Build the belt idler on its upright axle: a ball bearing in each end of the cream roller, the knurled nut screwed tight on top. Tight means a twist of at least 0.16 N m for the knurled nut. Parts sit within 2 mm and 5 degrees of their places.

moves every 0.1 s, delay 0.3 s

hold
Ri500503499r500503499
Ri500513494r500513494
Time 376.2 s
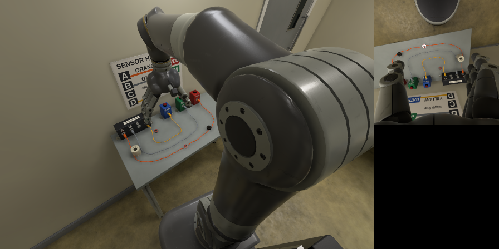C547 R481600364500600500408500461152t500408676i530590678m500590678r470590678e522524274

Ri500520490r500520490
Ri500528483r500528483
Ri500522485r500522485
Ri500512491r500512491
Ri500506495r500506495
hold
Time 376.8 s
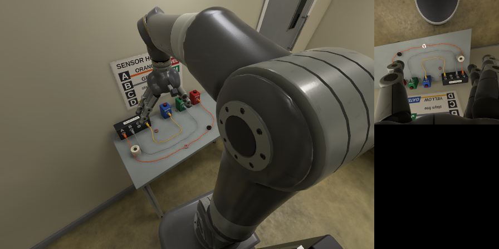C547 R481600364500600500408500461152t500407676i530615665m500590678r470615665e522524274

Rt500501500m500499500
R498502503500498500500t500509500m500491500
R495506507500496500500t500512500m500488500
R491511513500493500500t500511499m500489499
R488515518500490500500t500509499m500490499
R486519521500489500500t500507500m500489500
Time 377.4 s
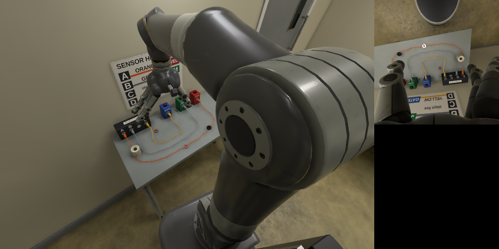C547 R480600365500600500409500459148t500413677i530623658m500584679r470623658e522524276

R484522524500489500500t500507500m500488500
R483523525501489500500t500507500m500488500
R483524524501489501500t500507500m500488500
R483525523501489501500t500508500m500488500
R483526524501488501500t500508500m500488500
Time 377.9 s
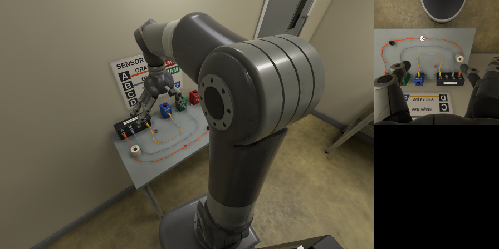C547 R474609374501600499417500444120t500425676i530623658m500568678r470623658e518525288

R484526524501488501500t500509500m500488498
R485527522501489500500t500509499m500488492
R485528521501489500500t500510500m500488487
R485529521501489501500t500510500m500488485
R486530520501489501500t500510500m500489490
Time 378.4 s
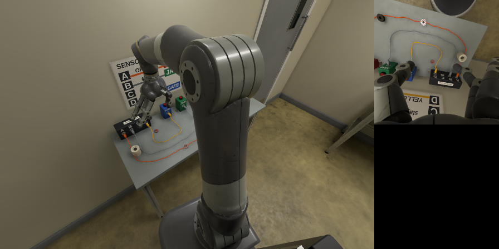C547 R464625389500600499433500426088t500436676i530623658m500547677r470623658e510531308

R488531518501489501500t500509498m500497495
R489532517501489501500t500511490m500498498
R490533516501489500500t500512486m500497499
R491534514501489500500t500512485m500497500
R491536512501489501500t500511489
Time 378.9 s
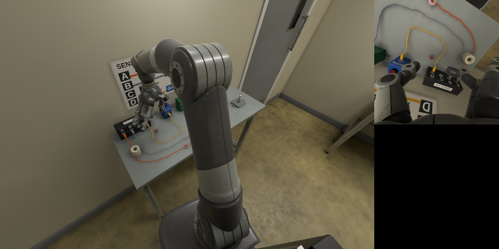C547 R457640399500600499449500414060t500449676i530623658m500532661r470623658e506538320

R493535509500489501500t500506499i500501499m500496499r500501499
R496534507500489500500t500505502i500498502m500486494r500498502
R498530505501489500500t500498501i500501499m500501500r500501499
R498524502501491501500t500499498i500502498m500504502r500502498
R499516501501493501500t500502498m500506503
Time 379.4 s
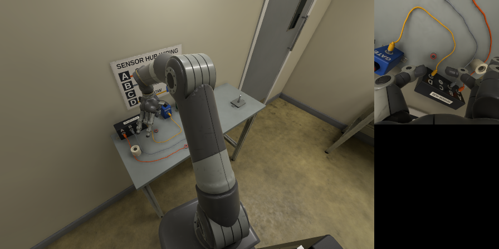C547 R452659406500600499468499405039t500467658i530623658m500529660r470623658e502548333

R500510500t500502498i500503497m500503501r500503497
R500505500500498500500t500502499
hold
hold
Ri500504496r500504496
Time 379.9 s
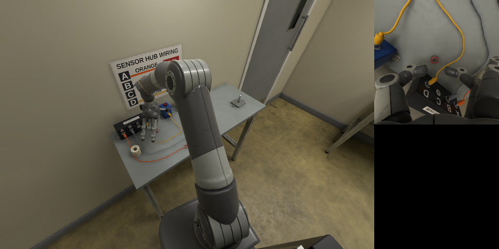C547 R451671408500600500483500402036t500468658i530622659m500528660r470622659e501552338

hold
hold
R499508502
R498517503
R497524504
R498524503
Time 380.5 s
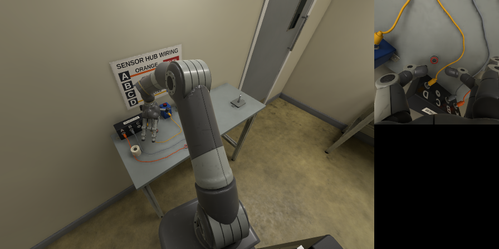C547 R451672408500600500484500401037t500469658i530622659m500529660r470622659e501553339

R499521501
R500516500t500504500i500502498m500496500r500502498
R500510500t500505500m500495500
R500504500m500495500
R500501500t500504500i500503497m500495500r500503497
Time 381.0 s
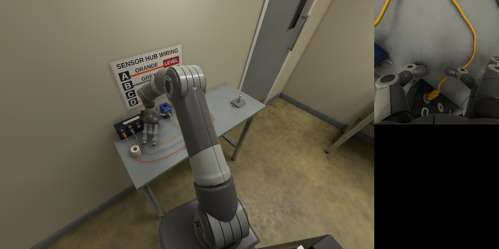C547 R450684409500600499484500401037t500469658i530622659m500529660r470622659e498559343

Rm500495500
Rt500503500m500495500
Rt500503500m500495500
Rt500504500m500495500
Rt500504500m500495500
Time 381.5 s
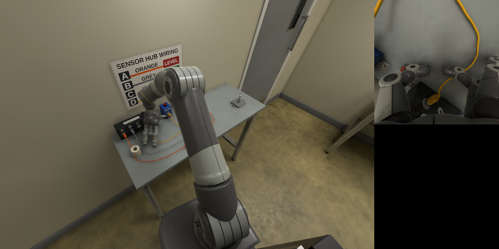C547 R450685409500600500484500401023t500474658i530621661m500521660r470621661e498560344

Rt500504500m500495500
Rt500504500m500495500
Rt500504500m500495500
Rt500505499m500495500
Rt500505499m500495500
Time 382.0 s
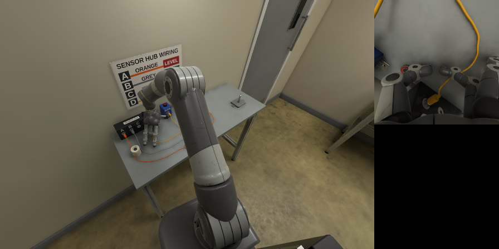C547 R450685409500600500484500401011t500479658i530620661m500514660r470620661e498560344

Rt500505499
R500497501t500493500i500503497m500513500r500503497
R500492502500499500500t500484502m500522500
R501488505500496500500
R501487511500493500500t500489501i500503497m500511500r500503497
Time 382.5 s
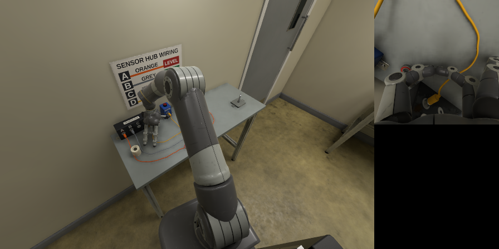C547 R450685409500600500484500401000t500485658i530620661m500508660r470620661e498560344

R501490517500489500500
R502496521500486500500t500498499i500503497r500503497
R502500523500485500500t500499499i500507494r500503497
R501501521500487500500t500500499i500507494r500503497
R500502517500489500500i500508493
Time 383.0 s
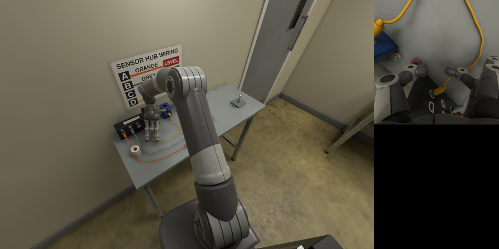C547 R450680415500600500497500400036t500469659i530618663m500529660r470618663e499560345

R500502513500491500500i500503497r500505496e510513512
R501501510501493501500e517512513
R502501508501496501500e516511511
R500500504500498500500r500505496e510508507
R499500502500499500500r500505496
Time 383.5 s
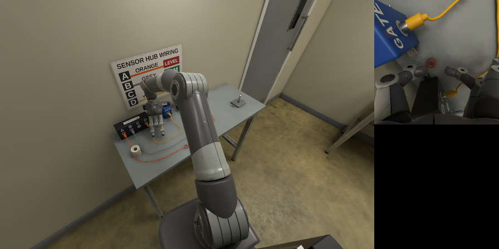C547 R451681425500600499520499402037t500469658i530625657m500529660r470617664e502569352

hold
hold
hold
Rr500502498
hold
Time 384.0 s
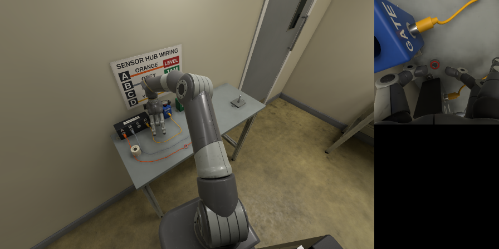C547 R451681427500600500523500403037t500469658i530625657m500529660r470623658e506572355

hold
R500505501500501500500
R499510502500502500500r500503497
R499511501
R500508500t500504500m500496500r500502498
R500505500t500505500m500495500
R500503500m500495500
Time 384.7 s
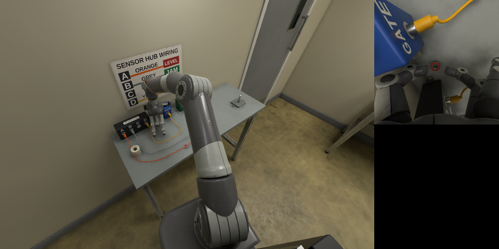C547 R450683427500600500521500402037t500469658i530625657m500529660r470623659e506573356

Rt500504500m500495500
Rm500495500
Rt500503500m500495500
Rt500503500m500495500
Rt500504500m500495500
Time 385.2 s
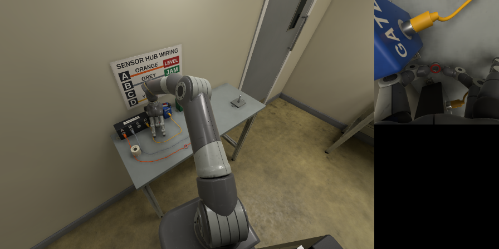C547 R450686427500600500521500402026t500474658i530625657m500523660r470622660e505575357

Rt500499500m500499500
Rt500502498i500498502m500496497r500502498
Rt500504497i500493506m500492495r500498502
Rt500506497i500493506m500491495r500494505
Ri500492506r500492506
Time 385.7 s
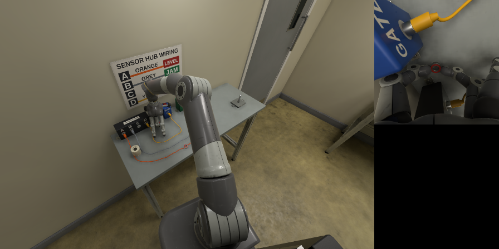C547 R450685427500600500521500402020t500475659i530625657m500519661r470622660e505574357

Rt500507497i500492506m500490496r500492506
R500497500i500492506r500494504
R501493500i500492505
R502487498i500492505r500498501
R503479495i500492505m500489495
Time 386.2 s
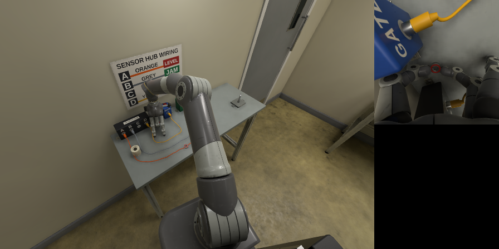C547 R450685427500600500521500402020t500475658i530614665m500518660r470611668e505574357

R506471491i500492505
R509466487i500492504
R511463485500502500500
R512462485500506500500
R510465487499510500500i500496501
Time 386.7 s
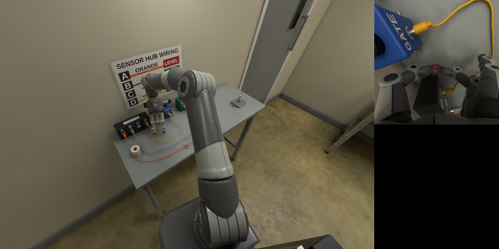C547 R452674424500600500521500402020t500475658i530602673m500518661r470603674e508568353

R508469490499513499500
R505477492499513499500
R503484494499511500500
R502492498
R501497500
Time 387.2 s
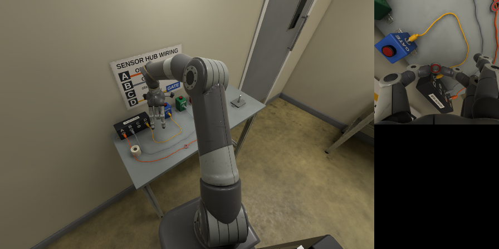C547 R458656417500600501505501400020t500475658i530594676m500518661r470602674e513554343

hold
hold
B500500497
B500500490
R501500500500501500500 B500500478
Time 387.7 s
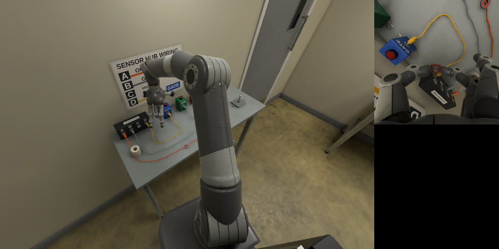C547 R458653416500600500497500400020t500475658i530594676m500518661r470602674e513551340

B500500467
R502500501 B500500456
B500500447
B500500439
R501499500 B500500433
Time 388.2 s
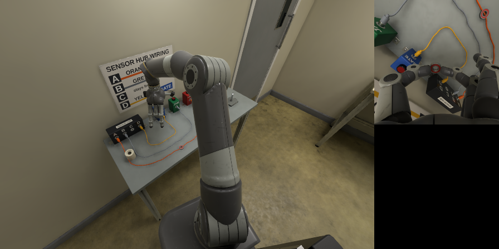C547 R458653416500600500497500400020t500475658i530594676m500518661r470602674e512551340

B500500428
R501500500 B500500425
B500500424
R500500500 B500500423
B500500425
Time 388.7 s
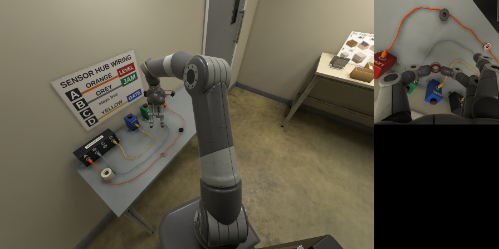C547 R459652416500600500497500400020t500475658i530594676m500518661r470602674e511551340

B500500429
B500500435
B500500441
B500500450
R499500499 B500500459
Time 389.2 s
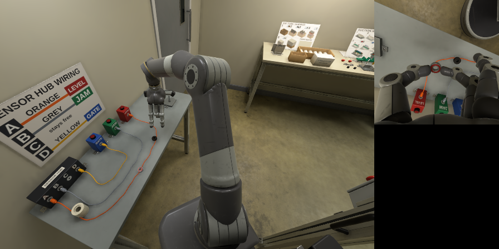C547 R459653416500600500497500400020t500475658i530594676m500518661r470602674e513551340

B500500470
B500500480
R499499499
R498499499 B507500499
B521500501
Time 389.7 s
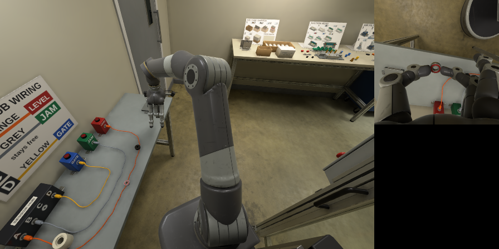C547 R459653416500600500497500400020t500475658i530594676m500518661r470602674e513551340

R499502502500500499500 B536500500
B547500500
B553500500
B554500500
B550500500
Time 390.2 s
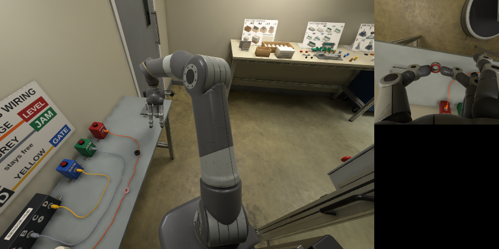C547 R458653416500600500497500400020t500475658i530594676m500518661r470602674e514551337

B543500500
B531500500
B515500500
hold
hold
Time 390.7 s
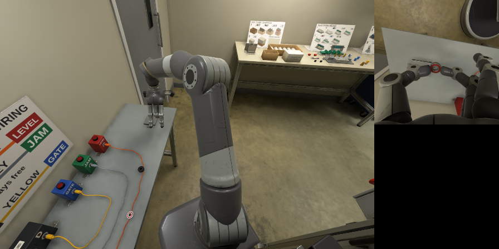C547 R458653416500600500497500400020t500475658i530594676m500518661r470602674e514551338

hold
hold
hold
hold
hold
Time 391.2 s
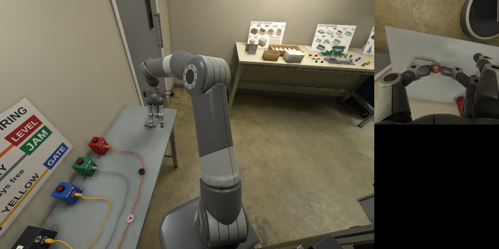C547 R458653416500600500497500400020t500475658i530594676m500518661r470602674e513551340

R494500504500503500500
R488500508500506500500
R482500513500509500500
R478500517500511500500
R474500519500513500500
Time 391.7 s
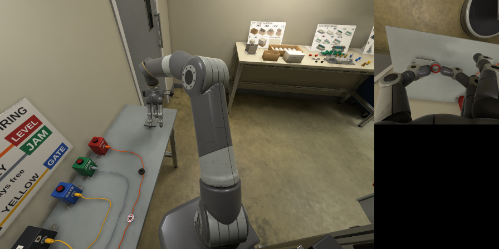C547 R456652417500600500493500400020t500475658i530594676m500518661r470602674e512552341

R472501519501514500500
R476500517501512500500
R482500513501509500500
R489500509500506500500
R494500505500503500500
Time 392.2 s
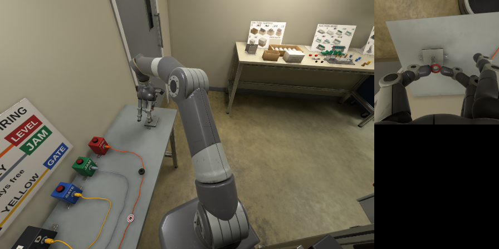C547 R443653427500600500471500404020t500475658i530594676m500518661r470602674e501562347

R497500502
hold
hold
hold
hold
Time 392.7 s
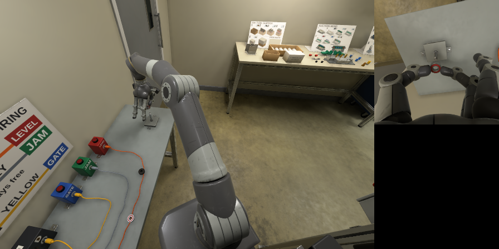C547 R439653430501600500463500407020t500475658i530594676m500518661r470602674e495569350

R501508500
R500516501
R500519501
R500516500
R500512500
R500509500
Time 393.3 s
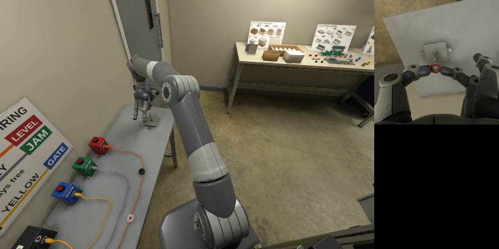C547 R439656430501600500463500407020t500475658i530594676m500518661r470602674e495570351

R500508500
R500507500
R500507500
R500507500
R500507500
